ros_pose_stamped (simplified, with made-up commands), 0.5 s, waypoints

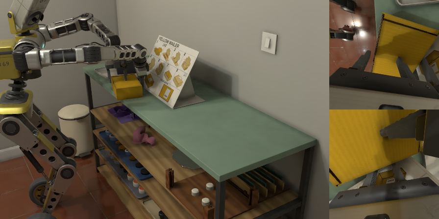R 591 -25 51, 4 37 -93, -7 93 37, 40. L 469 -17 74, 3 0 -100, 100 7 3, 73. Base. Camera 338 -1935 751, 18 89 -41, 98 -21 -3
right_pose: {position: {x: 0.5913, y: -0.0249, z: 0.0509}, orientation: {x: -0.031, y: 0.981, z: 0.190, w: 0.027}}
right_gripper: {position: 0.0401}
left_pose: {position: {x: 0.4691, y: -0.0172, z: 0.0741}, orientation: {x: 0.681, y: 0.732, z: 0.012, w: 0.013}}
left_gripper: {position: 0.0732}
base: {forward: 0.0000, left: 0.0000, turn_left: 0.000}

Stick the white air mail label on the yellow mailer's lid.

right_pose: {position: {x: 0.5920, y: -0.0249, z: 0.0503}, orientation: {x: -0.031, y: 0.981, z: 0.190, w: 0.027}}
left_pose: {position: {x: 0.4719, y: 0.0016, z: 0.1113}, orientation: {x: 0.680, y: 0.733, z: 0.006, w: 0.007}}
left_gripper: {position: 0.0735}
base: {forward: 0.0002, left: 0.0000, turn_left: 0.000}
